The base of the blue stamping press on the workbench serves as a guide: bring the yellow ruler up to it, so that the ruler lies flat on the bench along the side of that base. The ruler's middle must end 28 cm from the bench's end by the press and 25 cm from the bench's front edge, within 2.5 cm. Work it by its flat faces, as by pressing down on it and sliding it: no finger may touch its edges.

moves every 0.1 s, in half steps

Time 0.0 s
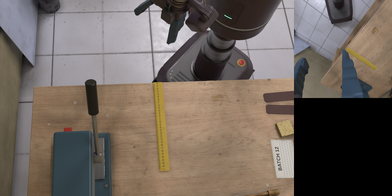C569 R532738391501600500575500434116e558616423

R502498501500500500460
R502502489499496504460
R504510469498488514460
R508522446496482523460
R508532427495478527460
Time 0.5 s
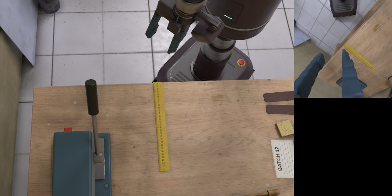C569 R533742383489599498581508442058e564618417

R509540420496478526460
R508542419495478527460
R506546420492476527471
R506548423493476526500
R504548423493476526500
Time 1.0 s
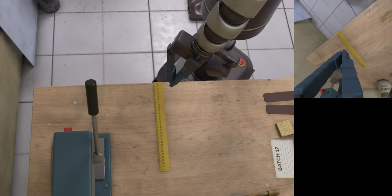C569 R534755361467594491587527459000e582631396

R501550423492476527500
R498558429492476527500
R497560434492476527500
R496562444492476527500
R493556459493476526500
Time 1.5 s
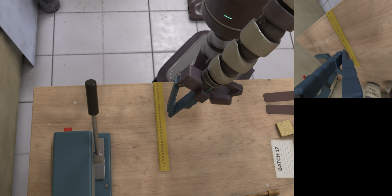C569 R533771342448582478585547476000e601656381

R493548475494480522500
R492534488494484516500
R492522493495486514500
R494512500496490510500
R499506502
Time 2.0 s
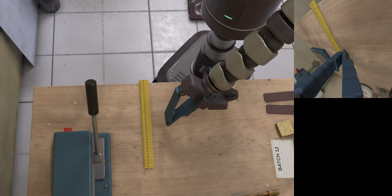C569 R531779339441574469580558485000e612676384

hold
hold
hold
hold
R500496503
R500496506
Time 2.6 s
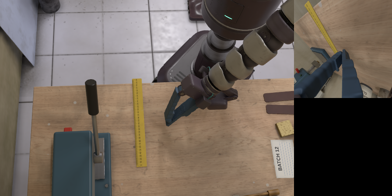C569 R531779339441574468580558485000e613677384

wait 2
R500496503
hold
R492494503
R455490506
R415486508
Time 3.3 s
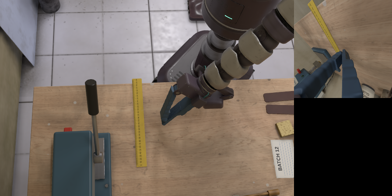C569 R525778340441574469580558485000e609676383

R399492512
R412500513
R447500509
R479498506
hold
